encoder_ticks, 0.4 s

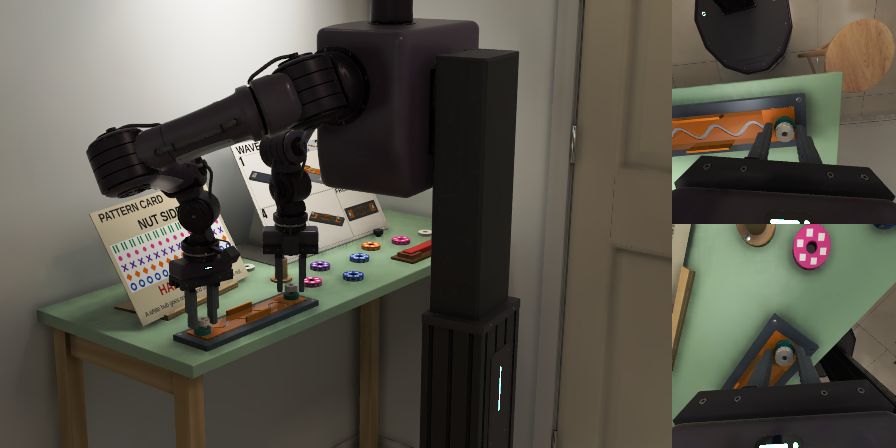R joints 91 25 -129 114 -54 -14 -131, 341 -106 43, 0 0 -100, -82 -58 0, 33. L joints 65 41 -95 108 -74 -25 137, 370 141 43, 0 0 -100, 30 96 0, 33. Torso joints 800. Base. Camera -811 1548 732, 51 -82 -27, -85 -53 0
3087,2337,582,3346,1438,1890,553,33,2791,2516,962,3277,1202,1769,3609,33,800,0,0,2048

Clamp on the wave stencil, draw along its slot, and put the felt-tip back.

3095,2330,573,3345,1446,1896,485,23,2782,2517,973,3275,1196,1766,3680,24,800,0,0,2048
